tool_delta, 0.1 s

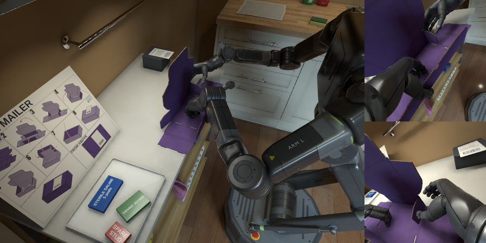R 63 667 932, -35 47 -81, -92 0 39, 52, tips 15 12 124, 21 79 125, 4 79 125, -13 79 122, -28 80 109. L 96 699 737, 19 98 8, 60 -5 -80, 48, tips 16 -14 124, 21 -76 125, 4 -78 124, -12 -72 121, -27 -74 109. Base. Camera 1539, 1 70 71, 100 -2 0

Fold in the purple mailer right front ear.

R490501481501498500497t500504500i500500500m500499499r500500500l500500500 L500503508497501499499t500500500i500500500m500501500r500501500l500500500 B500500500
